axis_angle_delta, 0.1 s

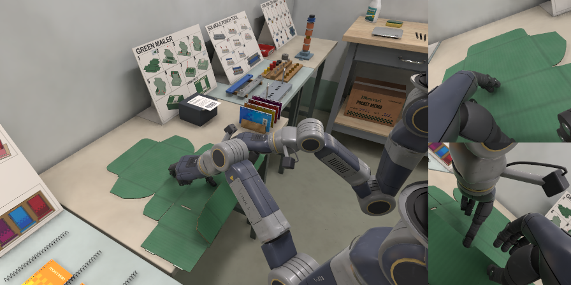R 491 -57 862, 44 11 -89, 87 22 45, 28, tips 14 26 124, 21 69 125, 4 70 125, -12 70 122, -28 72 109. L 585 8 815, 14 -29 -95, -98 -21 -8, 96, tips 15 15 121, 24 -106 124, 6 -107 125, -10 -40 66, -21 -39 59. Base. Camera 211 514 1402, 42 -69 -59, -86 -52 0

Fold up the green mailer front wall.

right position: -0.4 0.0 0.2; rotation: -0.23 0.97 -0.01 1.4; gripper: 2.4; thumb: 0.0 0.4 -0.1; index: 0.0 0.0 0.0; little: 0.0 0.0 0.0
left position: -0.3 0.0 -1.0; rotation: 0.32 0.93 -0.20 1.2; thumb: -0.6 0.0 -0.1; index: 0.0 0.0 0.0; middle: -0.1 0.7 0.1; ring: 0.0 0.0 0.1; little: 0.1 0.0 0.0
base: 0.0 0.0 0.0
